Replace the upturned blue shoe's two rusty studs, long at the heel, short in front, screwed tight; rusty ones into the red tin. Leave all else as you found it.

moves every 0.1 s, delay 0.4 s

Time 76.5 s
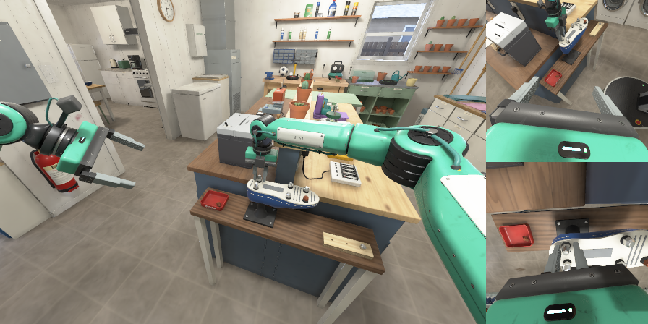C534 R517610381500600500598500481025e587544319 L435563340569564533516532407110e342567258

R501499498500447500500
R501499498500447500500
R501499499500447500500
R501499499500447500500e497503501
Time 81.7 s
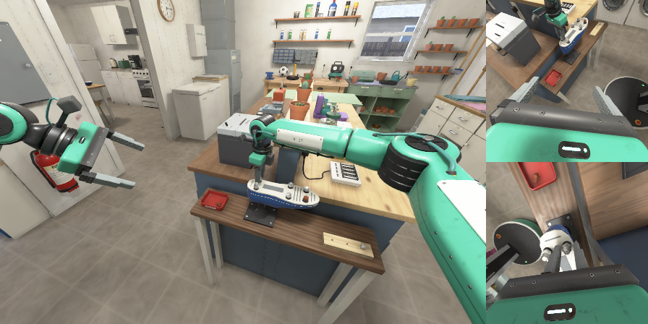C534 R517610381500600500529500596025e587549320 L435563340569564533516532407110e342566258

R501499499500448500500
R501499499500448500500
R501499498500447500500
R501499498500450500500
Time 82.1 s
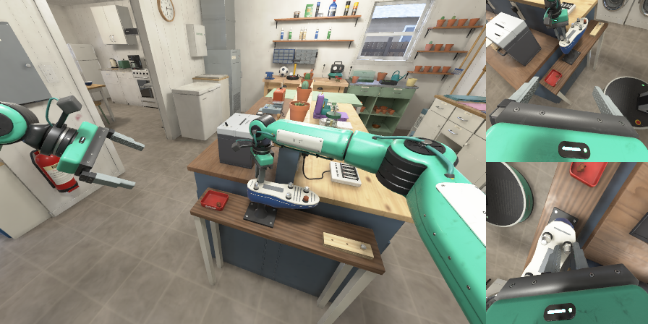C534 R517610381500600500462500592025e588551320 L435563340569564533516532407110e342566258

R501499499500469500500
R501499499500489500500
R500499499
R500499499500500500475
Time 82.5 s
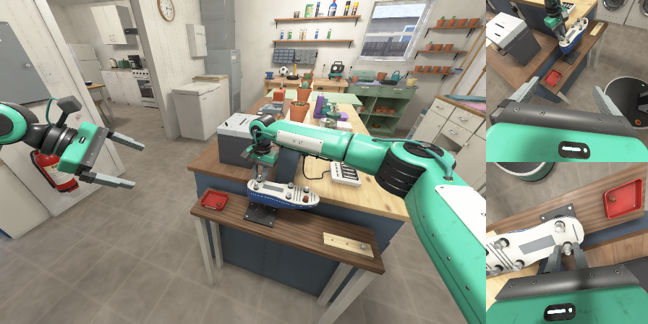C534 R517610381500600500408500539025e588552320 L435563340569564533516532407110e342566257

hold
hold
hold
R502499498500504500500
